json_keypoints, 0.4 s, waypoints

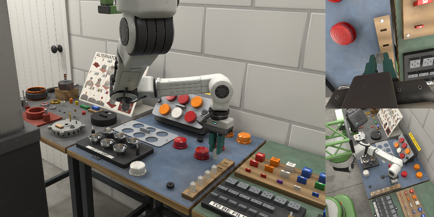R 658 -39 88, 0 0 -100, 1 -100 0, 18. Base. Camera -262 -526 613, 73 58 -35, 63 -78 2
{"arm": {"points": [657.1, -38.4, 208.4, 657.4, -19.7, 88.4, 657.7, -57.6, 88.5]}, "base": [0.0, 0.0, 0.000]}

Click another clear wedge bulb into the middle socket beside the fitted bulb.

{"arm": {"points": [625.6, 107.4, 220.4, 625.6, 117.2, 100.4, 625.7, 97.2, 100.4]}, "base": [0.1, -0.1, 0.000]}
